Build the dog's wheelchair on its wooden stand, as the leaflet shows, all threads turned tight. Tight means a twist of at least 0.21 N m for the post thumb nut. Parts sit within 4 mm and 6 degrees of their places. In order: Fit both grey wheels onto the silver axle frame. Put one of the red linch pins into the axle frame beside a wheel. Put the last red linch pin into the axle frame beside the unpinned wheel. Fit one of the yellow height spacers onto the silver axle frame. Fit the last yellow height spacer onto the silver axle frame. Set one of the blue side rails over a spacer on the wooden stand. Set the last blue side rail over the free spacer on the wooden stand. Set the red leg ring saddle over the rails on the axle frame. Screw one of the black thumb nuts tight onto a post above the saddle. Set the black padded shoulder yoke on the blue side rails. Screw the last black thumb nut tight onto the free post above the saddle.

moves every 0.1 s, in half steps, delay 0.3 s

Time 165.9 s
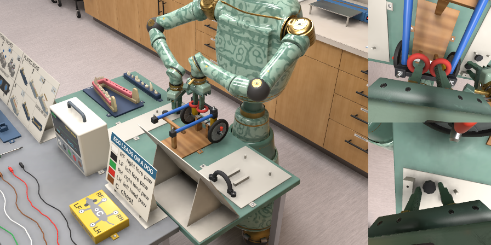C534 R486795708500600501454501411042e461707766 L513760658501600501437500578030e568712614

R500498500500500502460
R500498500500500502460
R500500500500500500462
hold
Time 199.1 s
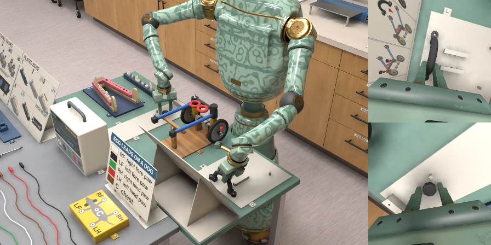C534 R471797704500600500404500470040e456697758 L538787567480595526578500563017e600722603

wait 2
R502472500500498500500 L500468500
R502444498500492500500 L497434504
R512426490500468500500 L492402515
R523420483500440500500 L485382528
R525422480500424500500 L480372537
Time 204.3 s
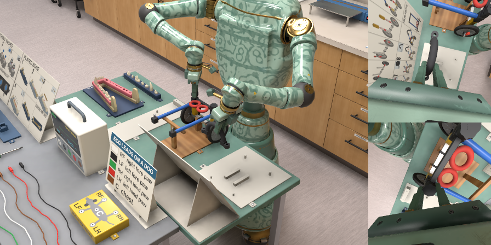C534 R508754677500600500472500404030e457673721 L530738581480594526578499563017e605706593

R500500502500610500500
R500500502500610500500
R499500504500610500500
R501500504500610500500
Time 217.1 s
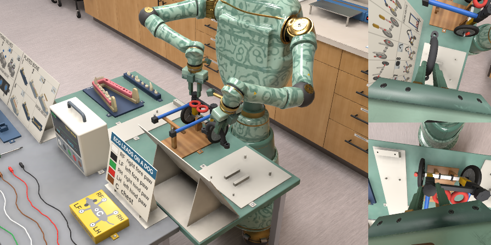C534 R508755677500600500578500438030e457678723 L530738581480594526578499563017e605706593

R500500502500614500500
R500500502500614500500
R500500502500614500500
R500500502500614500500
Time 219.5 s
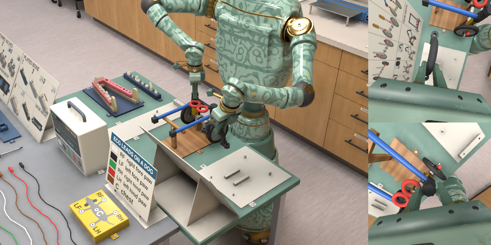C534 R508755677500600500496500600040e461661716 L530738581480594526578499563017e605706593

R500500500500452500500
R500500500500410500500
R502500500500390500500
R502498500500386500500
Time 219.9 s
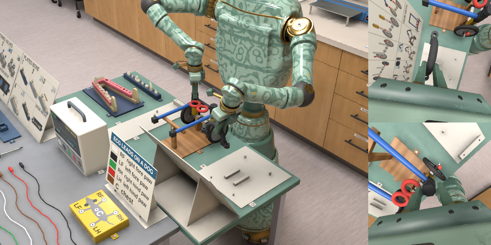C534 R508755677500600500489500599040e461661716 L530738581480594526578499563017e605706593

R502498500500384500500
R500500502500386500500e492522511
R500500502500386500500
R500500500500386500500
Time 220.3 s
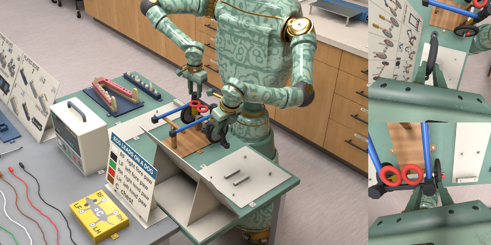C534 R508755677500600500421500561040e460664717 L530738581480594526578499563017e605706593

R500500500500386500500
R502500500500386500500
R500498500500384500500
R500498500500384500500
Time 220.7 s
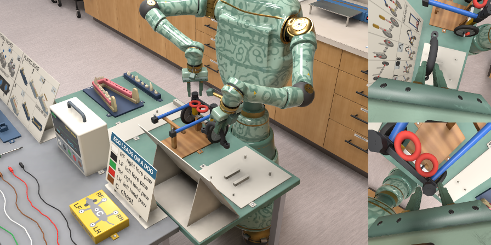C534 R508755677500600500400500491040e459668719 L530738581480595526578499563017e605706593

R500500500498386500500
R502500502498386500500
R502500502500386500500
R500498500500386500500
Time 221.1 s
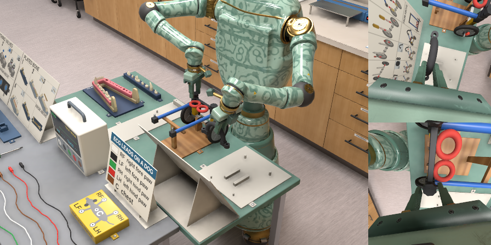C534 R508755677500600500451501413040e458671720 L530738581480594526578499563017e605706593

R500500500500386500500e497522508
R500500500500384500500
R502500500500386500500
R502498500498386500500
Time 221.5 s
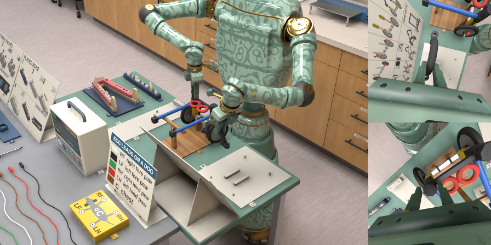C534 R508755677500600500534500406040e457675722 L530738581480594526578499563017e605706593

R502498502498386500500
R500500502500394500500
R500500500500432500500
R500500500500476500460
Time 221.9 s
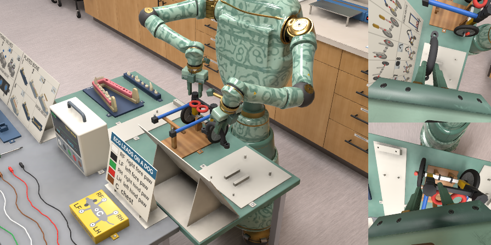C534 R508755677500600500593500464040e457679723 L530738581480594526578499563017e605706593

hold
R502500502500500500500
hold
R502500502500508500500
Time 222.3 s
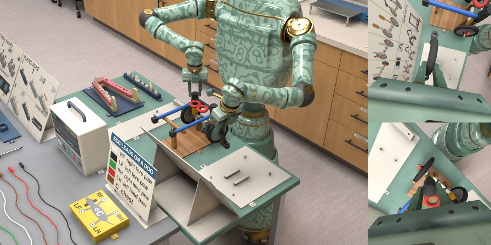C534 R508755677500600500600500504030e457681724 L530738581480594526578499563017e605706593

R502500502500546500500
R500500502500588500500
R500500502500606500500
R500500502500610500500
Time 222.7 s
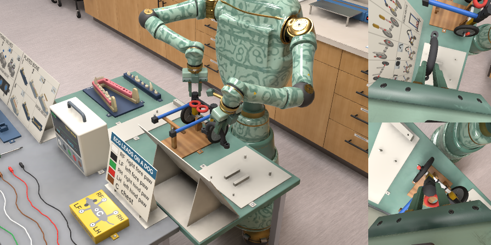C534 R508755677500600500600500498030e457681724 L530738581480594526578499563017e605706593

R500500502500610500500
R500500502500610500500
R500500502500610500500
R500500502502610500500
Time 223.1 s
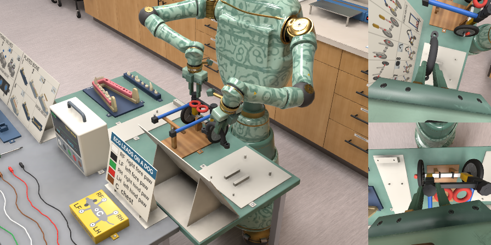C534 R508755677500600500569500428030e457678723 L530738581480594526578499563017e605706593

R500500502502612500500
R500500502502612500500
R500500502500610500500
R500500502500610500500
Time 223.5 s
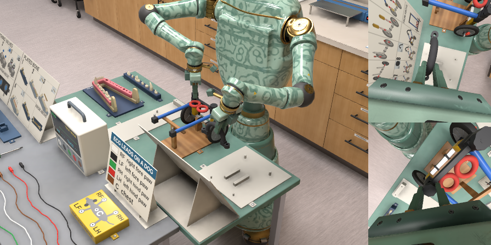C534 R508755677500600500494500400030e457675722 L530738581480594526578499563017e605706593

R500500502502610500500
R500500502502610500500
R500500502500612500500
R499500504500612500500
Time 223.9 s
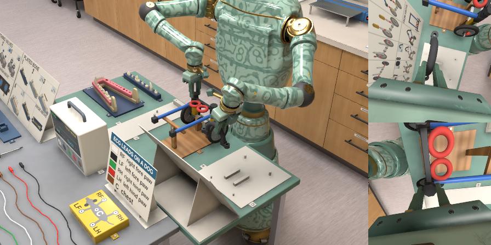C534 R508755677500600500423500437030e458671720 L530738581480594526578499563017e605706593

R499500504500610500500
R502500502500608500500
R502500502502598500500
R500500502500590500500
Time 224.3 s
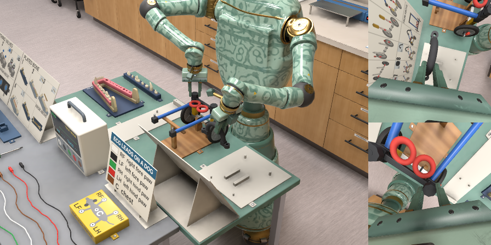C534 R508755677500600500401500515030e459668719 L530738581480594526578499563017e605706593

R499500504500586500500
R501500504500578500500
R502500502500550500500
hold
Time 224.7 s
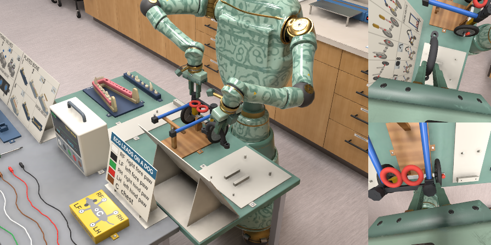C534 R508755677500600500435500576030e460664717 L530738581480594526578499563017e605706593

R500500502
hold
R500500502500502500510 L497500504
L481500517
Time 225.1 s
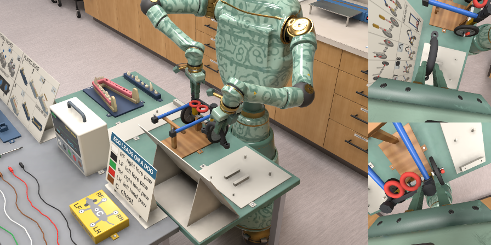C534 R508755677500600500459500591030e461663717 L530738581480594526578499563017e605706593

R500498500500500500500 L460500534
R500484500 L437500555
R495468503500498500529 L420500570
R476458523 L413502577
R453460543 L410502579e419504536
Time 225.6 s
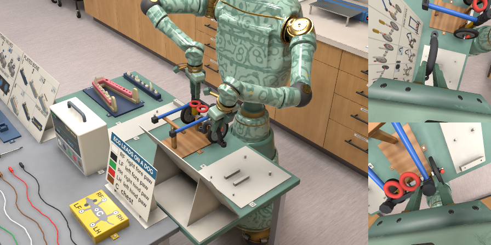C534 R508755677500600500460500592040e461663717 L526738584480595526578499563017e602706593

R434478560 L410502581e416504543
R422496569e473516621 L408502581
R427504563e479538618 L409502579
R441504553e487538605 L413502575
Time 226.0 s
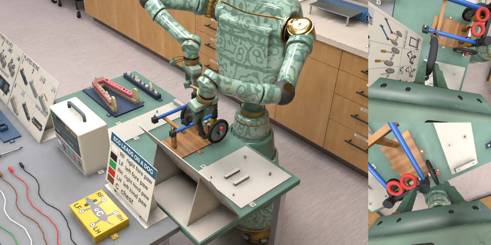C534 R505748680500600500459500591069e458657726 L510739597481595526578499563017e586706599

R460504536 L425506565
R476502523 L439512553
R488500510e499510522 L462520532
L481520515
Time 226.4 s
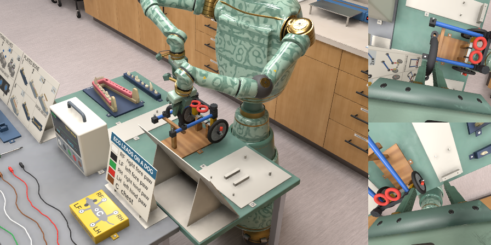C534 R489747693501600499459501591069e453663751 L490740614481595526578499563017e568705610

L495514505
hold
hold
hold
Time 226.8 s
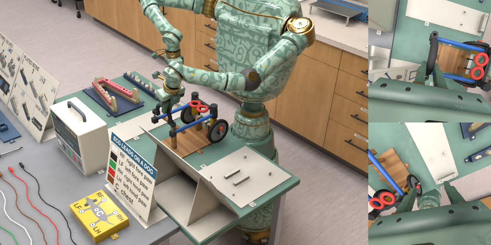C534 R484747698501600500459501591069e454665757 L478743624480595526578499563017e560703618

hold
R502500500
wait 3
L500498500
L498498500502502498500
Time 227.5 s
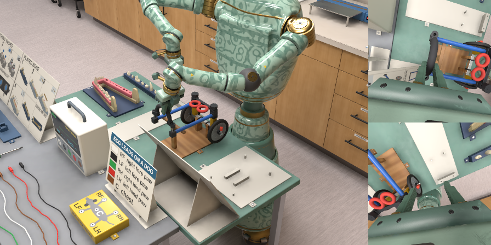C534 R484748697500600500459500591069e453665757 L478744624480595526578499563017e560704618

L498502502
L500506502
L502508500
L502508498
L500510500
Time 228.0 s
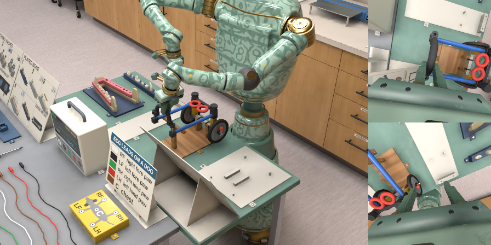C534 R484748697500600500459500591069e453665757 L477745624481594527578498562017e559703619

L500510500
L500510500
L502510500
L502508502
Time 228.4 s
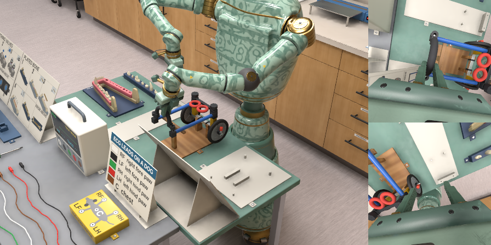C534 R484748697500600500459500591069e453665757 L477747624481594527578498562017e559704619

L502508502
L500506500
hold
hold
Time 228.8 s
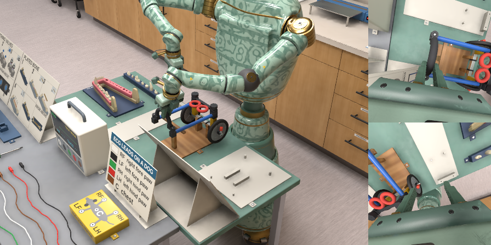C534 R484748697500600500459500591069e453665757 L478749624481594527578498562017e559705620

hold
L502500500
L502500500500500500511
hold
L500494500
L500478500
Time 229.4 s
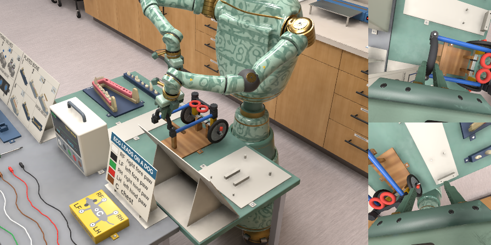C534 R484748697500600500459500591069e453665757 L478750624481594527578498562017e559705620

L507460497500500500540
L532444489500500500540
L560438479500500500513
L588450469
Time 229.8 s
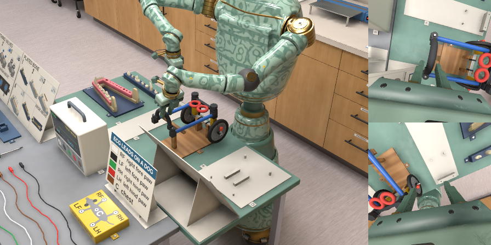C534 R484748697500600500459500591069e453665757 L478747624481594527578498562042e559704620

L605466466
L602478470
L587482475
L561488483
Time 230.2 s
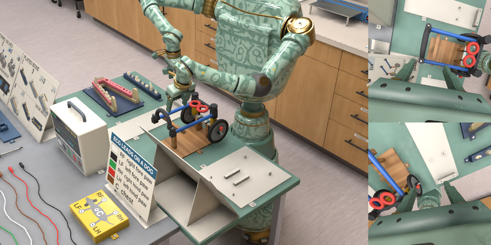C534 R484748697500600500459500591069e453665757 L492735619480594526578499562070e569705609

L538494490
L519498495
hold
hold
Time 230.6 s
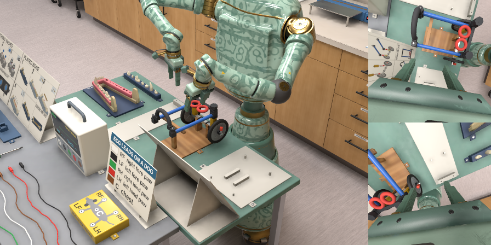C534 R484747697500600500459500591069e453665757 L508732615481594526578499562070e585706599

hold
hold
hold
hold
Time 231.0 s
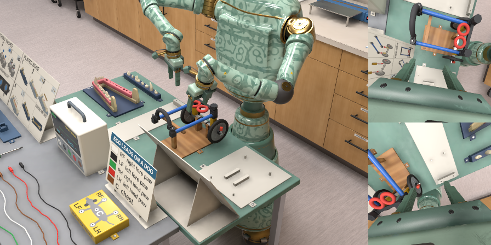C534 R484748697500600500459500591069e453665757 L509732614481594527578498562070e587705598

hold
hold
hold
hold
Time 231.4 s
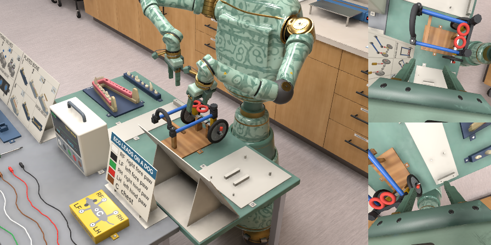C534 R484748697500600500459500591069e453665757 L509732614481594527578498562070e587705598

hold
hold
hold
hold
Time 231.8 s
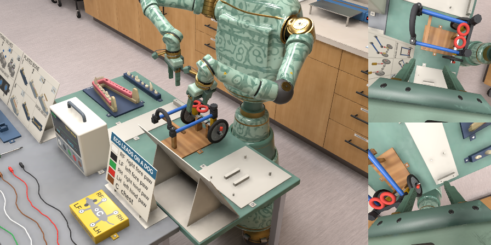C534 R484748697500600500459500591069e453665757 L509732614481594527578498562070e587705598

done
